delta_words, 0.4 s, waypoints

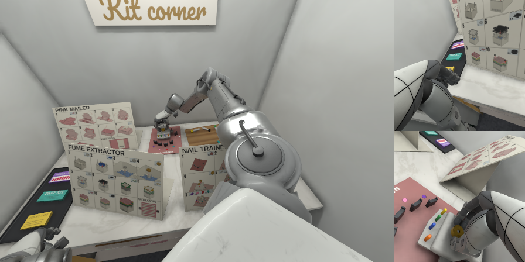R -232 597 692, 0 100 1, -99 0 -12, 24, tips 16 32 133, 25 73 134, 6 72 135, -11 44 69. L -411 528 58, 0 100 0, 79 0 -61, 104, tips 9 10 133, 25 -112 135, 6 -113 135, -11 -113 131. Base. Head -53 41. Camera 660, 0 66 75, 100 0 0

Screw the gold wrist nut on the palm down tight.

R right 1 up 1 near 1 ccw 1 open 2t499499501i500498501m500503501r500500502 L right 1 near 1 B500500500 E501500
